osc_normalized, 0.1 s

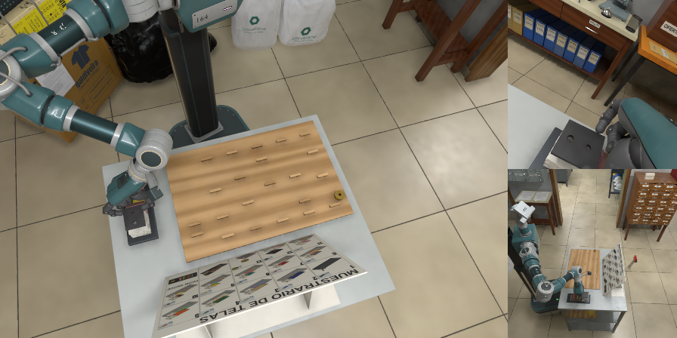R 411 -411 88, 20 -7 -98, -26 -97 1, 28, tips 17 18 107, 16 77 108, 7 45 63, -10 43 56, -22 42 51. Base. Camera 799 -317 946, -35 25 -90, 53 85 3

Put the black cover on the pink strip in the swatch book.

[0.001, -0.002, -0.006, -0.005, -0.027, 0.001, 0.73, 0.000, 0.000, 0.000, 0.000, 0.000, 0.000, 0.000, 0.000, 0.000, 0.000, 0.000, 0.000, 0.000, 0.000, 0.000, 0.000, 0.000, 0.000]
